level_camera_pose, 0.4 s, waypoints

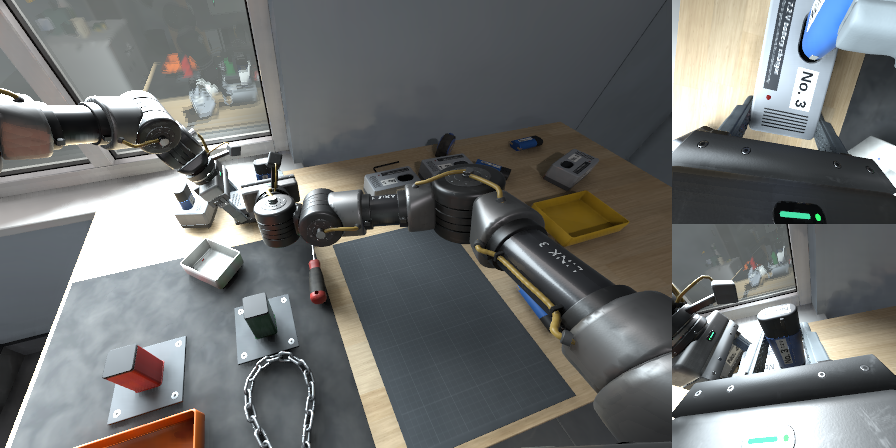R -165 410 524, -30 24 92, 95 0 31, 44. L -249 504 514, 35 93 11, 31 0 -95, 75. Base. Head -2 48. Camera 535, 0 74 67, 100 0 0
R459602381470524592595500531044 L438626378535593511531500405075 B500500500 E500500

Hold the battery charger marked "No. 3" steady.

R459605381470524592595500531034 L438626378535593512531500405065
